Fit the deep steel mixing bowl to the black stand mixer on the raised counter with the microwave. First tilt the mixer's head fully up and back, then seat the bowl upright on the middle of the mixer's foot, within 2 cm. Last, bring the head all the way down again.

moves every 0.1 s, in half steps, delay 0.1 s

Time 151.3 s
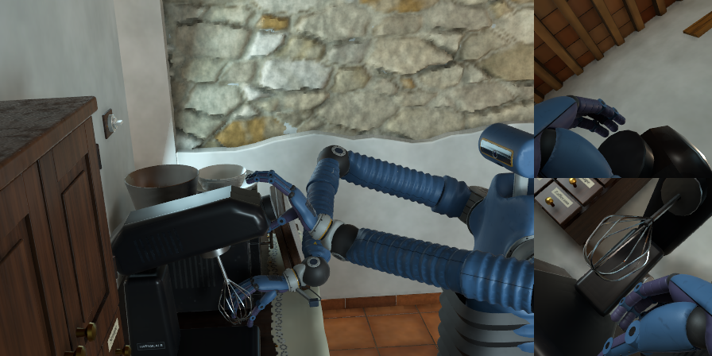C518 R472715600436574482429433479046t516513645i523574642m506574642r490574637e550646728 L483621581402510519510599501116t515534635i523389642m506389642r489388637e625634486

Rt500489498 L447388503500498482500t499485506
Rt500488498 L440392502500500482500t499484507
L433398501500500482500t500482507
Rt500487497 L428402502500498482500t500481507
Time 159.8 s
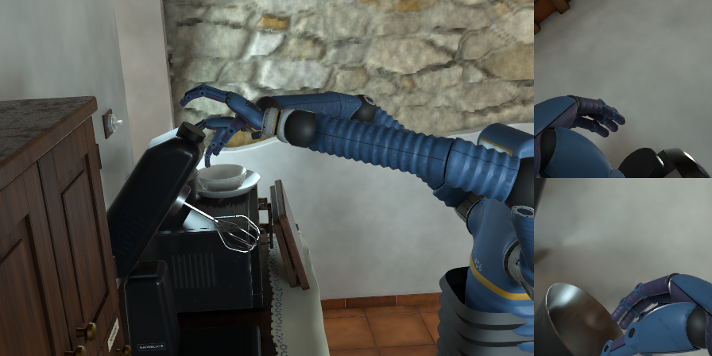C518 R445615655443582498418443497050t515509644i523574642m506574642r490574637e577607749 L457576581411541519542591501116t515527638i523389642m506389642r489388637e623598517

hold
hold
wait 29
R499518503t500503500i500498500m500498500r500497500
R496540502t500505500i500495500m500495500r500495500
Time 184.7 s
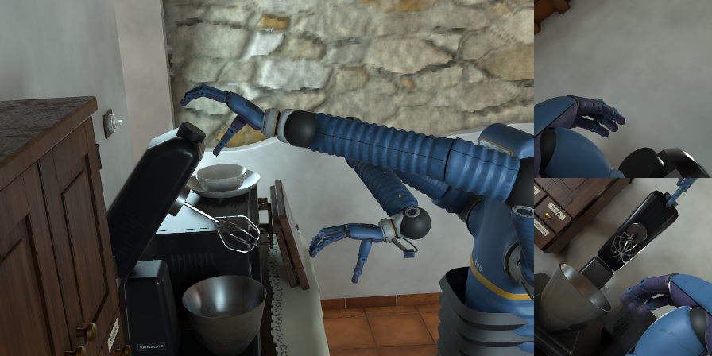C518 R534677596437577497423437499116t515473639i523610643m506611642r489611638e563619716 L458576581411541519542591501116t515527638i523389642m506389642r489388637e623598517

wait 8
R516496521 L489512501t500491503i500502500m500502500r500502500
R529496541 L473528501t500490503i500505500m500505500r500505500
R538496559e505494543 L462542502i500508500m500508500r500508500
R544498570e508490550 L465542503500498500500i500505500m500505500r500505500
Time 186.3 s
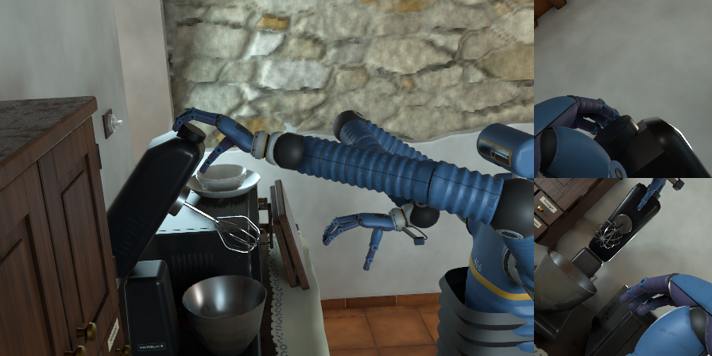C518 R546677615436577496423436499116t515473639i523610643m506611642r489611638e566616731 L452589580410539517540592501106t515517641i523394641m506398642r490398637e615608511

R536496551e535462536 L590562502500500521500i499509501m500503500
R524498537e517486527 L588570503500502521500i499509501m500503500
R511498521e503500514 L580576505500502521500i499508501m500503500
L572582507500502521500
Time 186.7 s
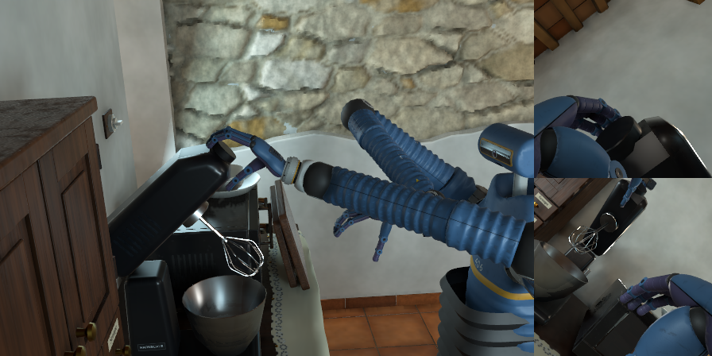C518 R554677626436577497423436498116t515473639i523610643m506611642r489611638e573610740 L471603580405525517526597501102t515517641i524400642m506400642r490400637e621629491

L566588506500502521500i498506501
L562592506499500519500
L556596507500500518500t500501499
L548600506500502518500e500564475
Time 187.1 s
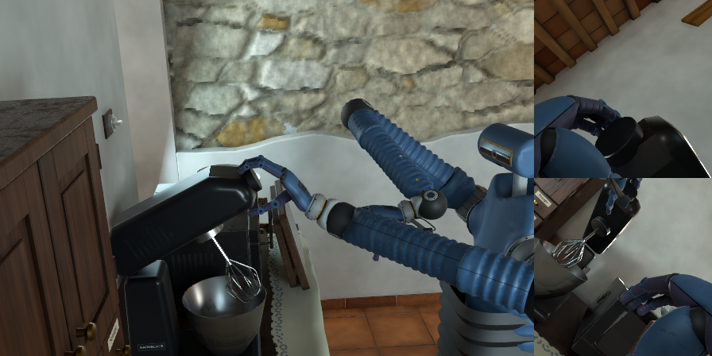C518 R554677626437577497423437498116t515473639i523610643m506611642r489611638e573609740 L485621581402511517511599500100t515517642i523402642m506401642r490400637e623645482

L539600505499502519500i499503501e501542484
L532596506499500519500i499503500e495530491
L523582506500500513500i500502500e488520499
L516564505500502509500i500502500m501500500e488508504
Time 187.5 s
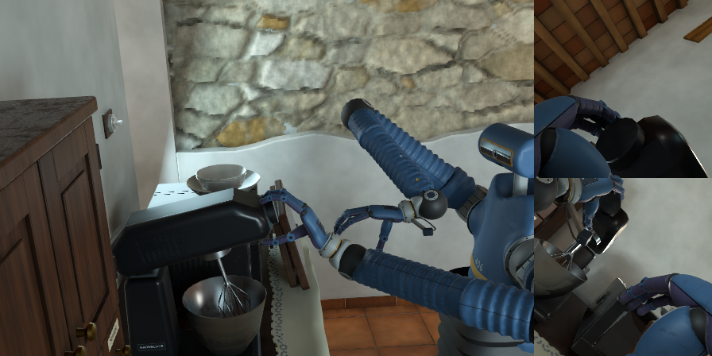C518 R554677626437577497423437499116t515473639i523610643m506611642r489611638e573610740 L492639581401499517499600500100t515517641i522402643m506401642r490400637e623651480

L509542504499502507500i501500500e490502503
L506528503
L504516503499500503500i501500500
L502510504
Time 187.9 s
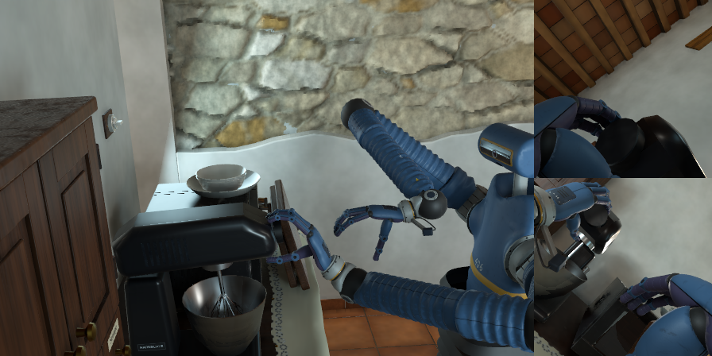C518 R554677626437577497423437499116t515473639i523610643m506611642r489611638e573609740 L494650581402493518493600500100t515517641i523402642m507400642r490400637e621653480

L502506504i499500500m499501500e494498506
L502506504i499500500m499501500e497488506
L502506504498500501500e497486506
L502506504e495488507
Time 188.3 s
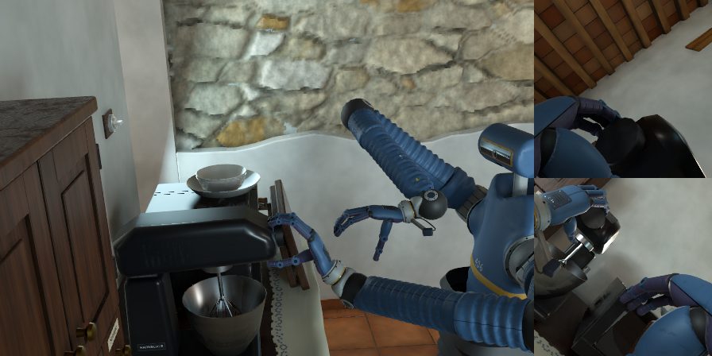C518 R554677626437577497423437499116t515473639i523610643m506611642r489611638e573610740 L495652581402492518492600500101t515517641i523401642m506400642r490400637e621652480

L502506504i501500500e496494505
L504506503501500502500
L503506501
L501504502
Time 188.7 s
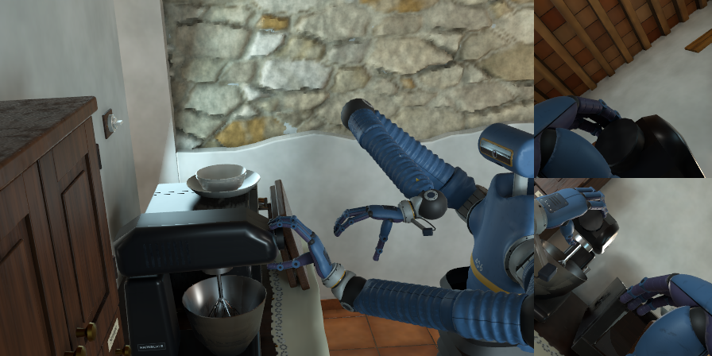C518 R554677626437577497423437499116t515473639i523610643m506611642r489611638e573610740 L495654582402490518490599500101t515517641i523401642m506400642r490400637e620651481

L504504503m500502501
L504506503
L504506503
L502506504m500503500
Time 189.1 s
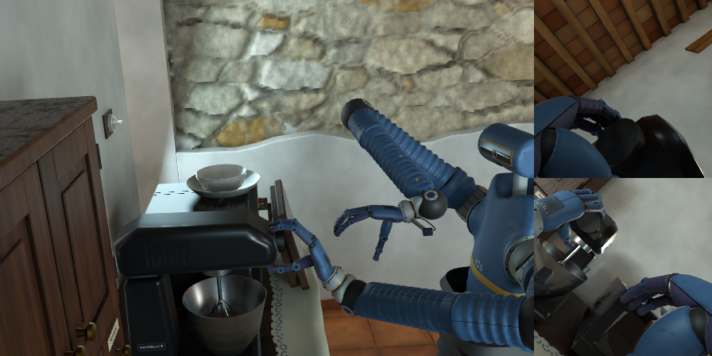C518 R554677626437577497423437499116t515473639i523610643m506611642r489611638e573609740 L495656581402490518490599500101t515517641i523401642m506400642r490399637e620651481

L502504504
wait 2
Lm500505500
Lr500502500
Li499501500
Li499502500m499506500
hold
Lr500502500
Lm500507500
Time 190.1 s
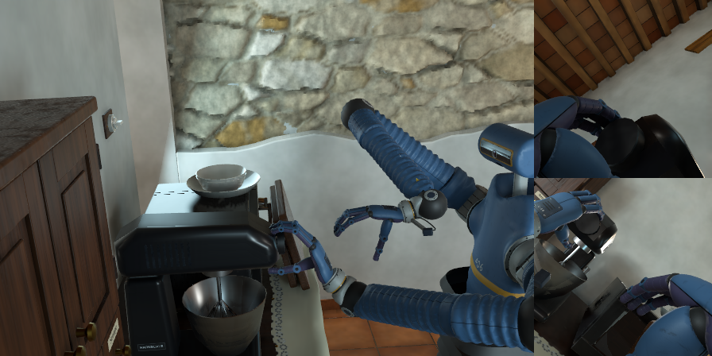C518 R554677626437577497423437499116t515473639i523610643m506611642r489611638e573609740 L495657582402490518490599500102t515517641i523400642m506399642r489399637e619652481

Lr500503501
L508494503t500504500i500497501m500502500r500498501
L520484503t500507499i500492501m500498501r500494500
L543480504t500509497i500489500m500492500r500489500
L571482506m500490500
L591486506m500493499
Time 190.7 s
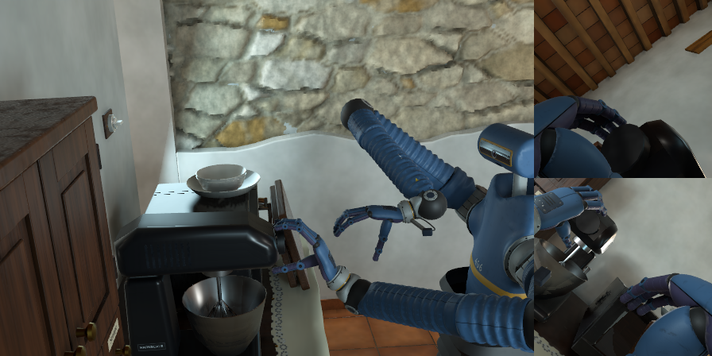C518 R553677626437577497423437499116t515473639i523610643m506611642r489611638e573609740 L499655582402490518490600500114t515523640i523392643m506397643r489393638e623652479

L598490505
L593492505
L582494506m500499500
L566496506
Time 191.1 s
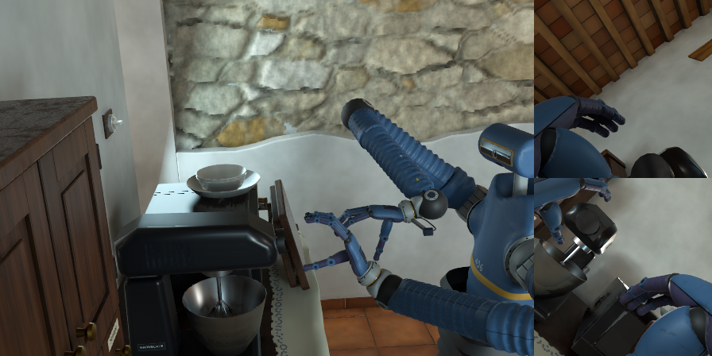C518 R554677626437577497423437499116t515473639i523610643m506611642r489611638e573610740 L521653582402490518490600500116t515527639i523389642m506390642r489388638e638659472

L548496506
L528494506
L514496504
hold
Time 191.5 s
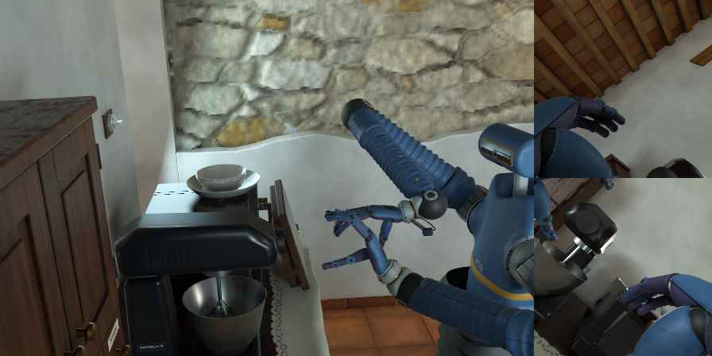C518 R554677626437577497423437499116t515473639i523610643m506611642r489611638e573610741 L529653583402490518490600500116t515527639i523389642m506389642r489388638e642662470

L502496504
hold
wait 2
L501498502
hold
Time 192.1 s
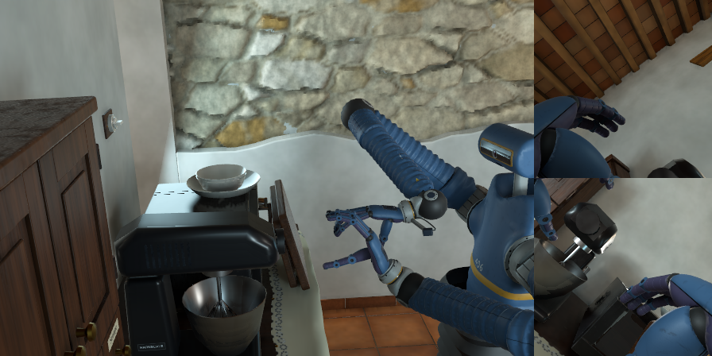C518 R554677626437577497423437499116t515473639i523610643m506611642r489611638e573610740 L530653583402490518490600500116t515527639i523389642m506389642r489388638e642662470

hold
L502496504
hold
hold
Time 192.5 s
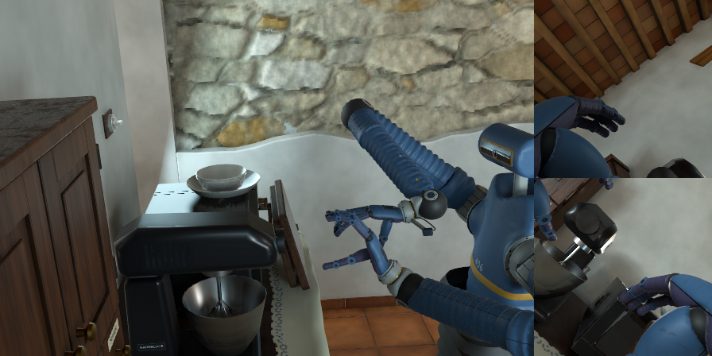C518 R554677626437577497423437499116t515473639i523610643m506611642r489611638e573610740 L529653583402490518490600500116t515527639i523389642m506389642r489388638e642662470

hold
hold
hold
hold
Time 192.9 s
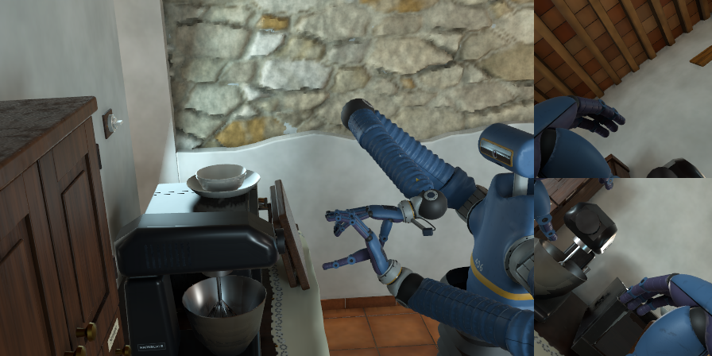C518 R554677626437577497423437499116t515473639i523610643m506611642r489611638e573610740 L529653583402490518490600500116t515527639i523389642m506389642r489388638e642662470

hold
hold
hold
hold
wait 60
done
